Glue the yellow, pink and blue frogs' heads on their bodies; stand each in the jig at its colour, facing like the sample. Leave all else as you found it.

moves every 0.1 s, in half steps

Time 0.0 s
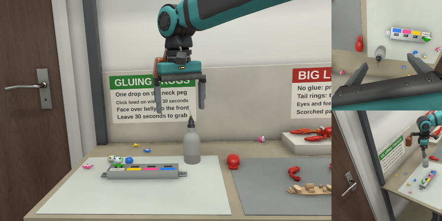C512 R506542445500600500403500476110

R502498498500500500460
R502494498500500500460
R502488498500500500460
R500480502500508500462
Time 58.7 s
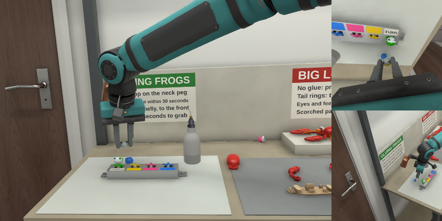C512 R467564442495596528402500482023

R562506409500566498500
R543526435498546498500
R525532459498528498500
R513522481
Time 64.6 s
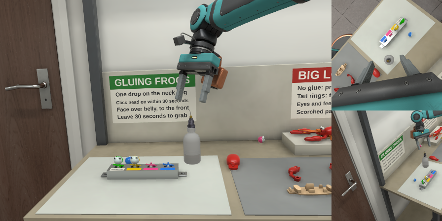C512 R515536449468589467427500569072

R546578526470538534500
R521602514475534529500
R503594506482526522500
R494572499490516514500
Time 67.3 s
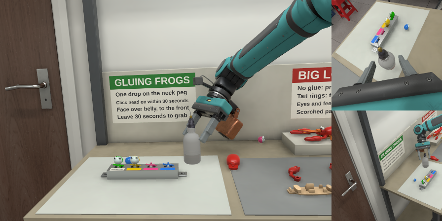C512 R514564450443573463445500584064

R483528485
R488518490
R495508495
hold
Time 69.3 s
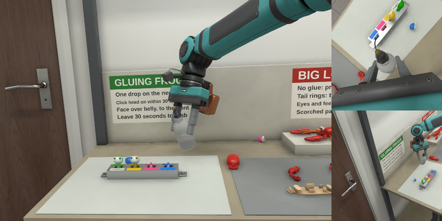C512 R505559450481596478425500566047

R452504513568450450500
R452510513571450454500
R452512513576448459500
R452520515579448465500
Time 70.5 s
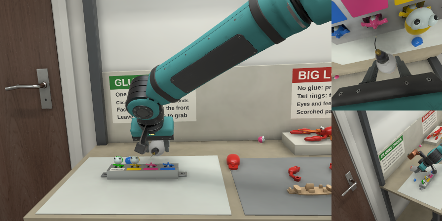C512 R488573456507577564401500510047

hold
hold
hold
hold
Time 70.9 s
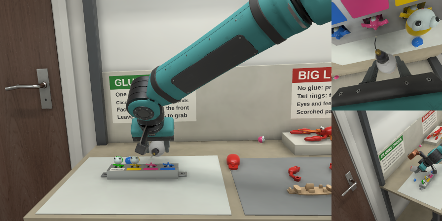C512 R488573456506577564400500510047

hold
hold
R504496499
hold
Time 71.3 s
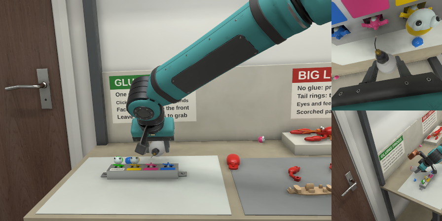C512 R489573456507577564400500510047

hold
R504498499504500499500
R504500501508500498500
R504498501512500500500
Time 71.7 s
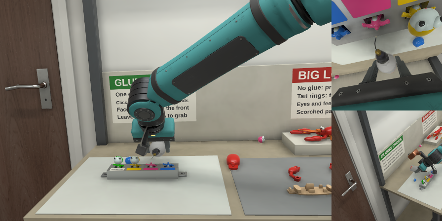C512 R489573456507575566400501510047

R503492504516500499500
R502482502524500497500
R502472500532500496500
R502466498538500497500
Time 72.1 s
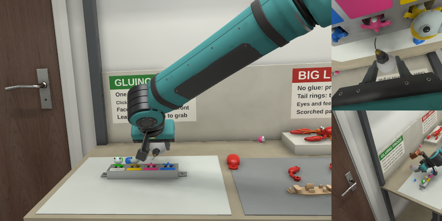C512 R489571457508566575401501510047

R501464496540500496500
R501468496532500498500
R501476496524500497500
hold
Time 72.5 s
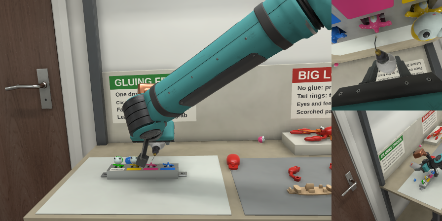C512 R489566456509552585401500510047

hold
hold
hold
hold
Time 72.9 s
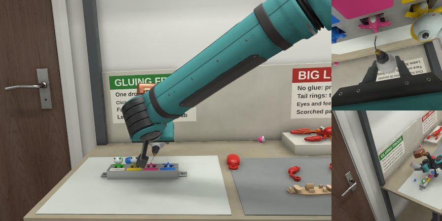C512 R489566456509550586401500510047

hold
hold
hold
hold
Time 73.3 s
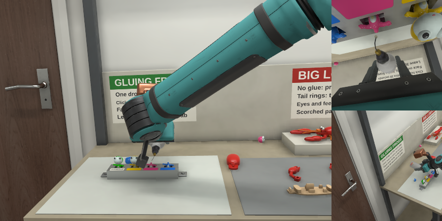C512 R489566456509550586401501510047

hold
hold
hold
R502500500496500501500
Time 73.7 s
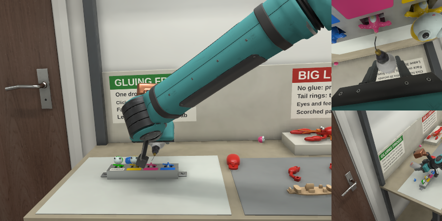C512 R489566456509551586401501510047

R502506500490500502500
R502516502480500502500
R502524502470500504500
R502528502464500505500
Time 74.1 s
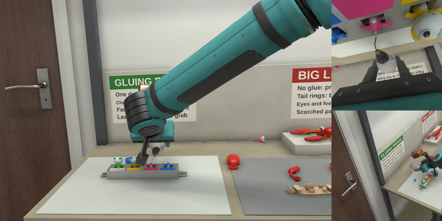C512 R489569457509560580401501510047

R502530500460500506500
R502522498466500504500
R500512498472500503500
R502504498480500502500
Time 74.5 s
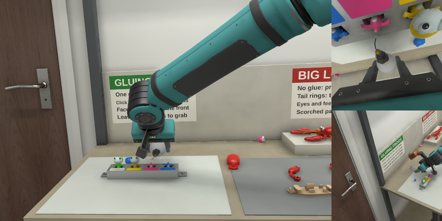C512 R489573457507573568401500510047

hold
R502496498494500501500
hold
hold
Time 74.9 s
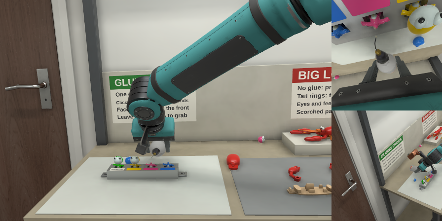C512 R489573456507576564401500510047

hold
hold
R502492498
R504484497496502501500
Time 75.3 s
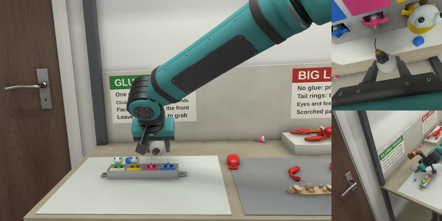C512 R489573456507576564401500510047

R511468496484508503500
R519452494471518506500
R531440490451530509500
R538438485438540514500
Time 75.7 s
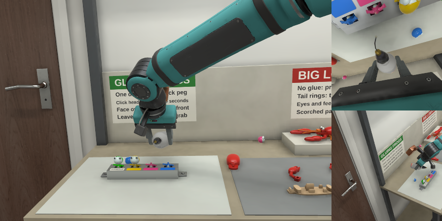C512 R492566456511587549402500521047

R543448482427544522500
R545458479424548527500
R547468479425548533500
R549472480426548539500
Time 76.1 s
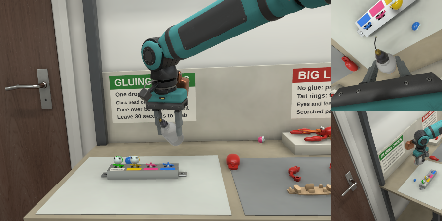C512 R498560453506599513410500543047

R549478480429548544500
R550484482432550548500
R548500483436550551500
R544512484441548554500
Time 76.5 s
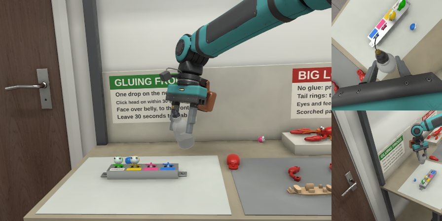C512 R507559450475593474427500568047

R540526484447544555500
R534530487457540551500
R525534491471530538500
R515534495482518524500
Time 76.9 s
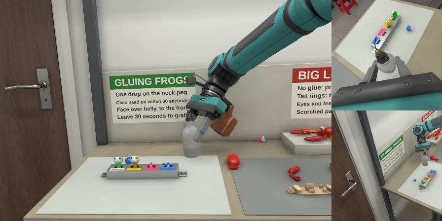C512 R512564448446575462443500582047

R507530497
R504524497
R502514498
R502506498500500500521
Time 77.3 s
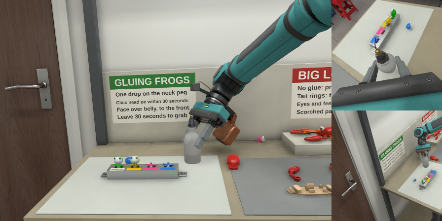C512 R512568448443573462444500583048

hold
hold
hold
hold
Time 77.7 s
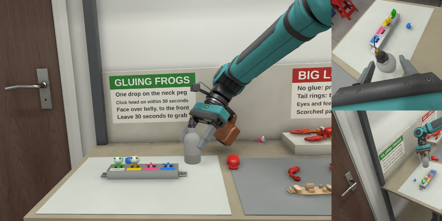C512 R512568448443573462444500583068

hold
hold
hold
R500498498
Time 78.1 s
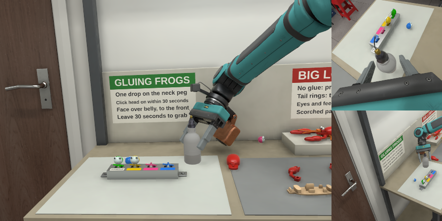C512 R512568448443573462444500583068

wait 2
R502494500
R507486503
R520468510
R535452514504498497500
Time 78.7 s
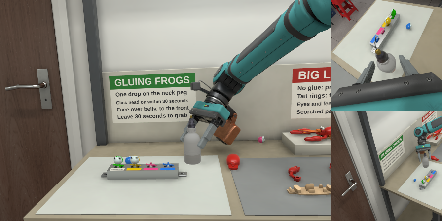C512 R513567448443573462444500583068

R558440507508488488500
R580438495516474479500
R605442474528458466500
R621448463537446460500
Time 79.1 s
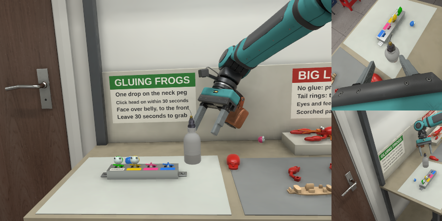C512 R524558449454580462436500577068

R619458461542434463500
R607468471537426471465
R582480490527416483500
R560490507515408491500
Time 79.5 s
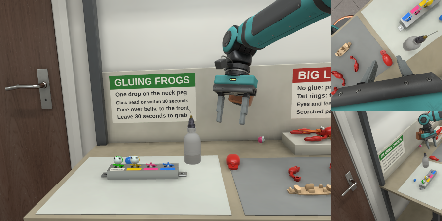C512 R541552444482593468412499547043

R544498518505404495500
R535500524502402498500
R534502526500402498500
R534500526500404500500
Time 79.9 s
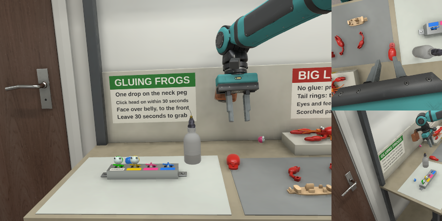C512 R548552447502594467400500495033

R534502526498404500500
R534502526498404500500
R534502526500402498500
R532500527500404500500
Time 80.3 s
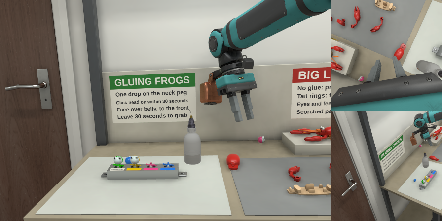C512 R552553451516594470413500451033

R532500527500404500500
R534500526500404500500
R534502526500402498500
R534502528500402498500
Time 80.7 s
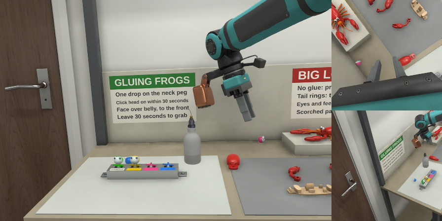C512 R558553456531594485456500410033

R533506532500404498500
R533512536499404496500
R533520545501404494500
R534530552502404491500
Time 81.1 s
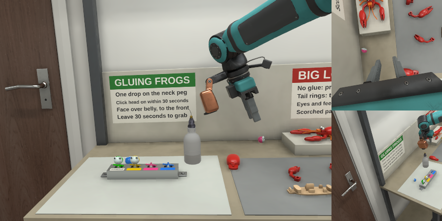C512 R562555461535594500502499400033

R534538559504404491500
R534542561506404491500
R534542563506404491500
R534542563508404490500
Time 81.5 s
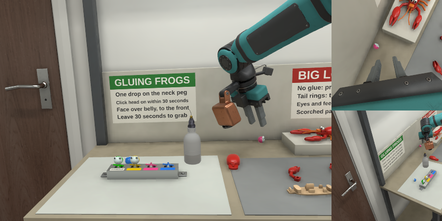C512 R569562472533591523558500418033

R534542561509410492500
R531544555509420494500
R525540544507440497500
R519534533506462499500
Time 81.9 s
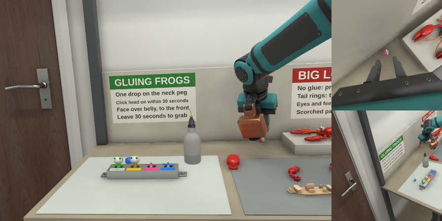C512 R573569481522589540588500453033

R512522518
R506512509502494500500
hold
hold
